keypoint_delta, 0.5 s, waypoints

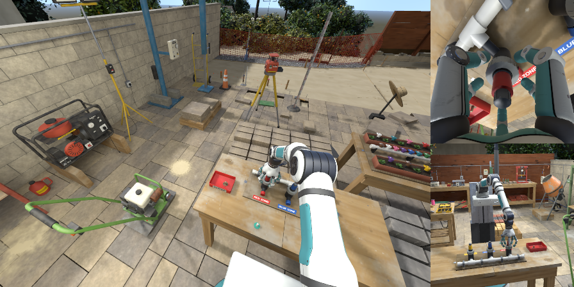R 341 883 590, 1 100 0, -53 0 -85, 72, tips 0 -44 147, 42 -14 146, 26 35 147, -26 36 146, -42 -14 147. Base. Camera 981, 0 69 72, 100 0 0

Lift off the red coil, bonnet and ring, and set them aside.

R500482500543500449456500549t500500500i500500500m500500500r500501500l500500500 B500500500
